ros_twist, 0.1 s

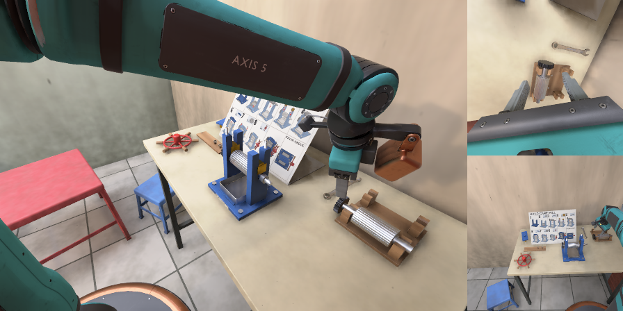R 575 -334 144, 32 -11 -94, 95 10 31, 66. Camera 134 -351 448, 68 50 -54, 58 -81 -1

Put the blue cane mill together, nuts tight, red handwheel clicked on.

twist: {linear: {x: -0.004, y: -0.193, z: -0.136}, angular: {x: 0.31, y: -0.09, z: -0.95}}
gripper: {position: 0.066}
